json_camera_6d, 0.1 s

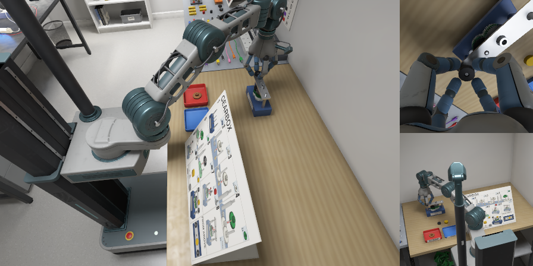R 251 -262 904, 5 60 80, -99 11 -2, 35, tips 0 -27 158, 27 0 158, 0 27 157, -27 0 157. Base. Camera 1553, -5 -60 -80
{"arm": {"position": [0.251, -0.262, 0.904], "rotation": [0.097, 0.790, -0.605, -0.994, 0.107, -0.019], "gripper": 0.035, "thumb": [0.000, -0.027, 0.158], "index": [0.027, 0.000, 0.158], "middle": [0.000, 0.027, 0.157], "ring": [-0.027, 0.000, 0.157]}, "base": [0.000, 0.000, 0.000]}

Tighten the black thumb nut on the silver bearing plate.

{"arm": {"position": [0.251, -0.262, 0.904], "rotation": [0.090, 0.791, -0.605, -0.995, 0.102, -0.014], "gripper": 0.035, "thumb": [0.000, -0.027, 0.158], "index": [0.027, 0.000, 0.158], "middle": [0.000, 0.027, 0.157], "ring": [-0.027, 0.000, 0.157]}, "base": [0.000, 0.000, 0.000]}
